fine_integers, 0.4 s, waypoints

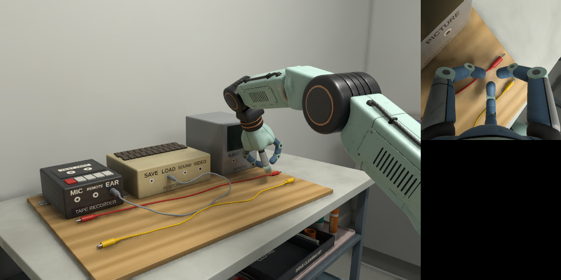R 624 -270 925, 2 -46 -89, -95 -30 14, 22, tips 0 -19 133, 17 10 132, -17 10 133. Base. Camera -69 505 1256, 76 -61 -24, -63 -78 0
62352,-26976,92477,22296,-15817,4061,2223,0,-1881,13262,1660,968,13240,-1672,968,13251,0,0,0

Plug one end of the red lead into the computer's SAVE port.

62185,-29284,89833,22376,-15718,4065,2292,0,-1899,13274,1704,980,13238,-1725,982,13249,-3,-1,0
